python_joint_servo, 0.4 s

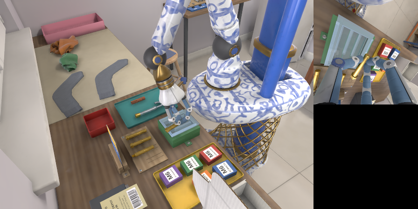R joints -6 15 16 129 24 46 -97, 318 192 100, -25 29 -93, -14 93 33, 6, tips 0 -15 145, 5 7 142, -5 7 142. Torso joints 454. Base. Camera 494 715 675, -13 -74 -66, -97 24 -8
arm.servo_j([-0.109, 0.261, 0.276, 2.252, 0.412, 0.811, -1.684])
arm.gripper.move(0.006)
arm.move_thumb(0.000, -0.015, 0.145)
arm.move_index(0.005, 0.007, 0.142)
arm.move_middle(-0.005, 0.007, 0.142)
torso.move(0.454)
base.move(0.000, 0.000, 0.000)

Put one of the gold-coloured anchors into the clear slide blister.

arm.servo_j([-0.056, 0.237, 0.282, 2.322, 0.467, 0.829, -1.774])
arm.gripper.move(0.026)
arm.move_thumb(0.000, 0.013, 0.126)
arm.move_index(-0.021, -0.012, 0.116)
arm.move_middle(0.022, -0.012, 0.116)
